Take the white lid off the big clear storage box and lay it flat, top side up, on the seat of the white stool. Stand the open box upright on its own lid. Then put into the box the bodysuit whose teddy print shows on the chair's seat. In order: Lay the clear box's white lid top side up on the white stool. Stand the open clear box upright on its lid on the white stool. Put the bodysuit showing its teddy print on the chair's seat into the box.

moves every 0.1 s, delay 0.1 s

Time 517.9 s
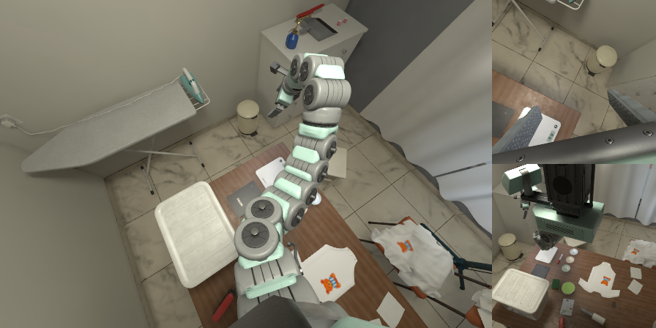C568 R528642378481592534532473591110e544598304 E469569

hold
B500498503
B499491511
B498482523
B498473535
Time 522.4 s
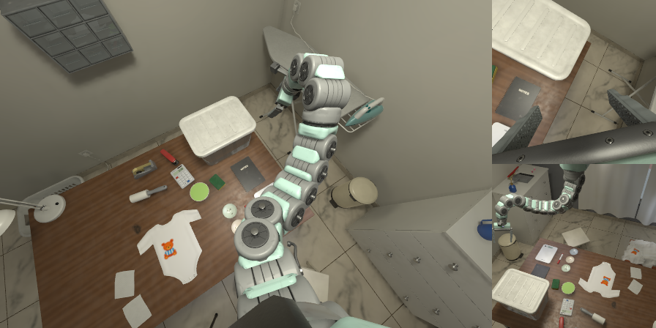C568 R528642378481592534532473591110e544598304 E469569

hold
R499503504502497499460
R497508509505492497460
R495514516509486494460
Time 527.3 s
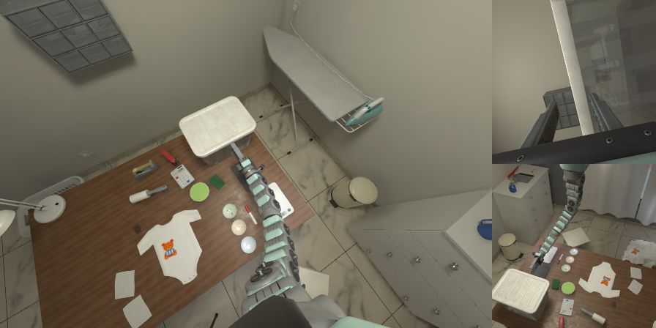C568 R478703358447499585500600501052e528679247 E469569

R491501513
R494501509
R497502506
hold
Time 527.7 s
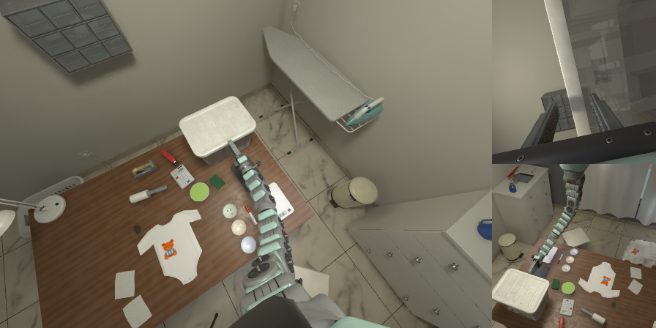C568 R474705363448500585500600500052e523679252 E469569

R500500501
hold
hold
hold
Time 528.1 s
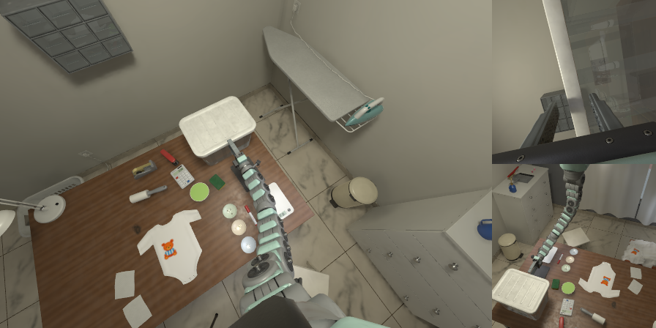C568 R474705364448500585500600500052e523678253 E469569

R500500500
R500499500
R500497500
R500495500500500501500
R500493500
R499490500
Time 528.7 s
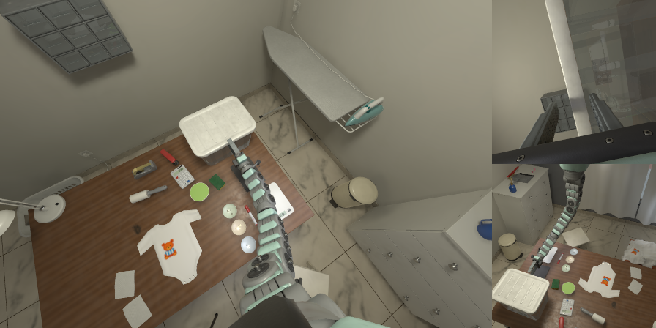C568 R474704364448500585500600500052e523678253 E469569

R499488500
R499487500
R500487501
R499487501
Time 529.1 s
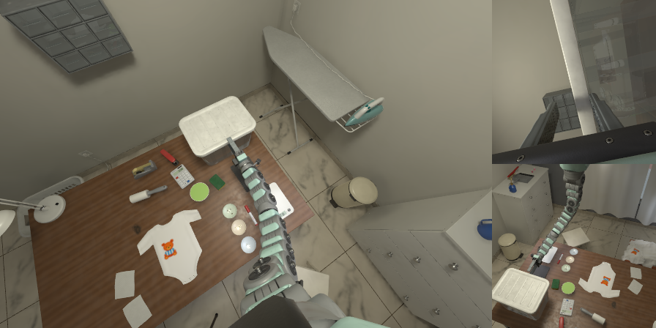C568 R473699364448500585500600500052e525677251 E469569

R498485502
R497486504
R496490508
R494494512500500500500
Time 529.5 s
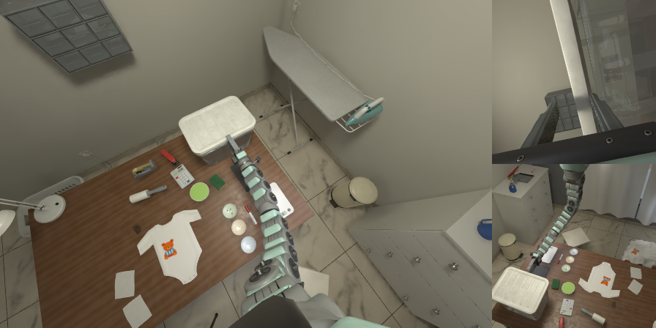C569 R473694364448500585500600500052e526675251 E469569

R491496515
R490499517499500499500
R488501518
R489501518499500499500
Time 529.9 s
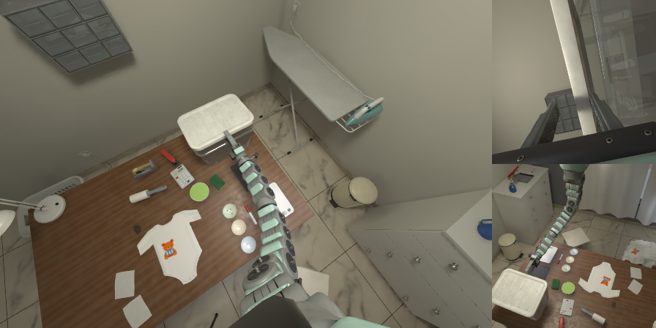C569 R469692370447501585500600499052e523674257 E469569

R489501517
R490501516499500499500
R493501512
R495500508499500500500
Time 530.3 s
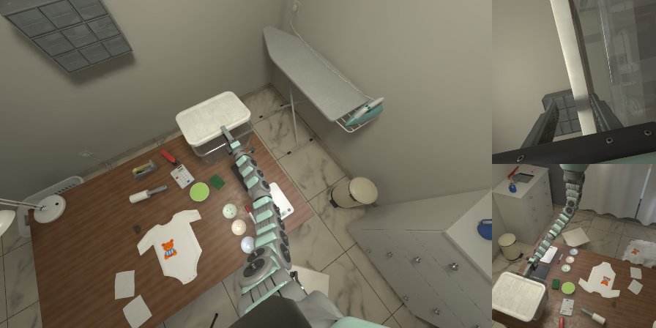C568 R465693378447502585501600498052e518672265 E469569

R498501504499501500500
hold
hold
hold
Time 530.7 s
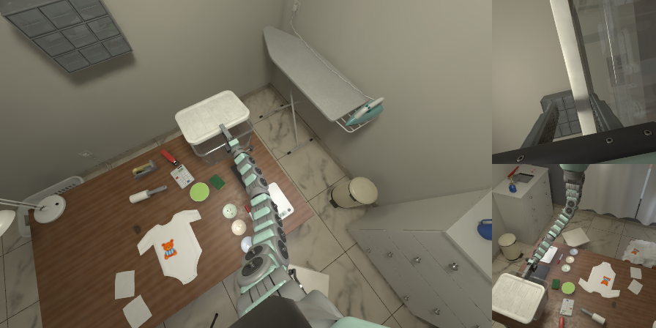C568 R464693380448503585502600497052e516671267 E469569

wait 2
R500501501498500499500
R499503501495500497500
R498506502491499494500
R497509502488499493500
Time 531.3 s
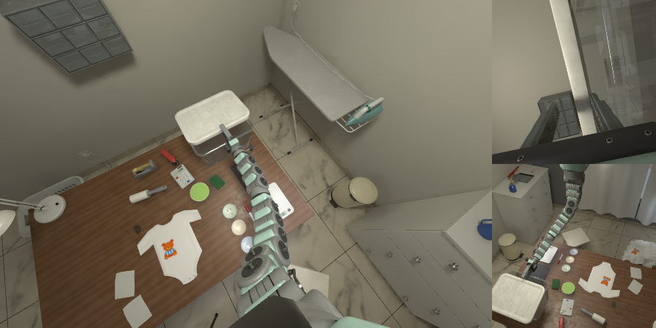C568 R464694380448507585504600494052e517670267 E469569

R498508502488500493500
R499509501488501493500
R498507502489500493500
R496506501491500494500
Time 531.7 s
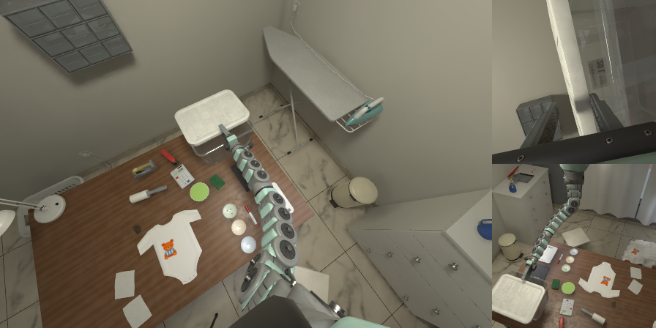C568 R463698381449527582514596477052e522660272 E469569

R494505501492501495500
R494506499492501495500
R486502499494500496500
R479502497496500497500
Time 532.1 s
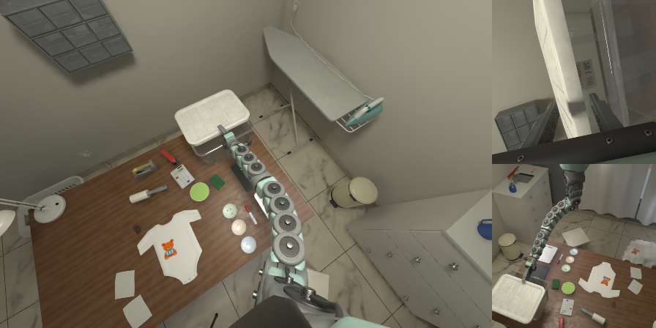C569 R461700381452541578521591465052e522648280 E469569

R473504493
R471506490
R471505490
R473503492500501500478
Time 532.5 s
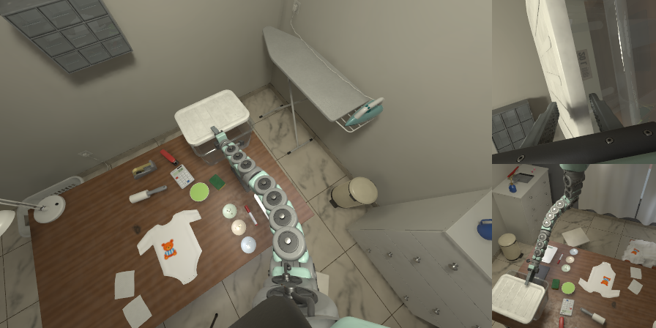C568 R451701379453544576523590462052e515644282 E469569

R478500492502500501500
R484495493505500503500
R492491496508500504500
R494485499509499506500e501528484
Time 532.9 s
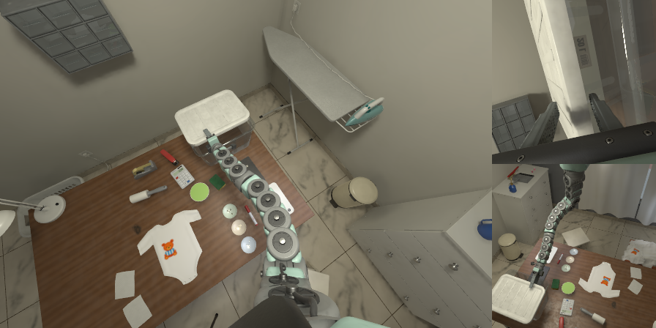C568 R442702375453541578522591465048e510649279 E469569

R498482501509500506500
R500486500508500505500
R500487501508500504500
R499488502506499503500
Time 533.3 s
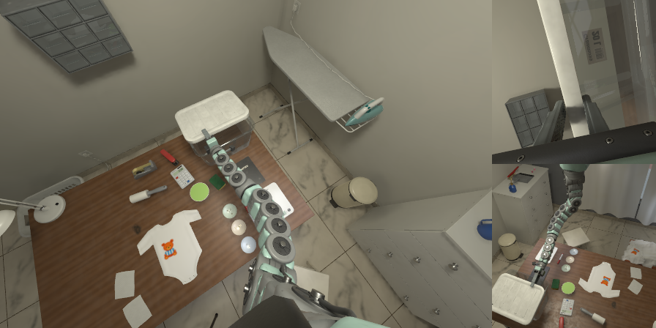C568 R440696375450528582514596476030e510660273 E469569

R499493501
hold
R501500500500500500470
hold
